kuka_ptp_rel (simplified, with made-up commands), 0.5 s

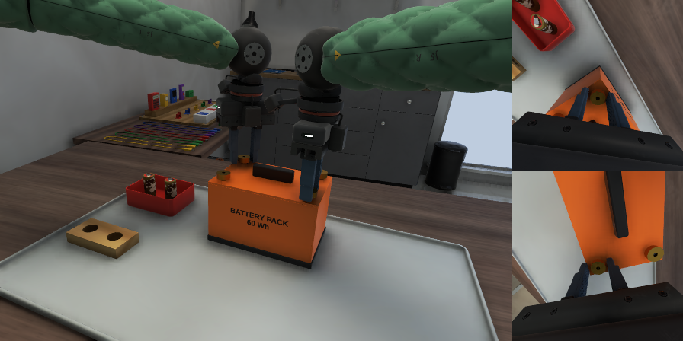R joints 106 38 -107 95 -78 82 -35, 838 -176 154, 0 0 -100, 100 -3 0, 33. L joints 106 15 -111 72 -71 79 94, 932 -12 151, 0 1 -100, 68 -73 0, 33. Torso joints 517. Camera 333 -270 389, 86 33 -38, 38 -93 5

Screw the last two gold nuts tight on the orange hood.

R: PTP_REL {A1 -2.38, A2 0.55, A3 3.32, A4 -0.01, A5 -1.80, A6 1.88, A7 -52.77}
R: GRIP(14.2)
L: PTP_REL {A1 2.60, A2 -1.22, A3 -4.90, A4 -0.24, A5 4.61, A6 -2.88, A7 51.98}
L: GRIP(14.1)
